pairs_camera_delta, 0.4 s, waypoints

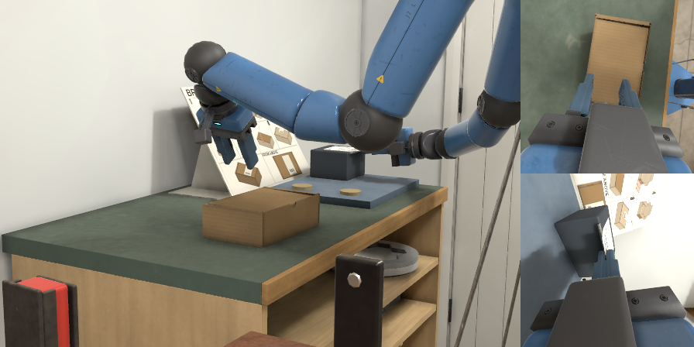R 282 -64 2004, -86 4 52, -11 -99 -10, 0. L -38 -30 1451, 25 72 65, 84 18 -52, 42. Base. Camera 371, 1 -99 -17

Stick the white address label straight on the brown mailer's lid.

R: position x=+1 y=-7 z=-3 rotation rx=+0.5 ry=-0.2 rz=+1.0 grip=-1 | L: position x=+0 y=+0 z=+1 rotation rx=-0.1 ry=+0.0 rz=+0.0 | base forward=+0 left=+0 turn_left=+0.0
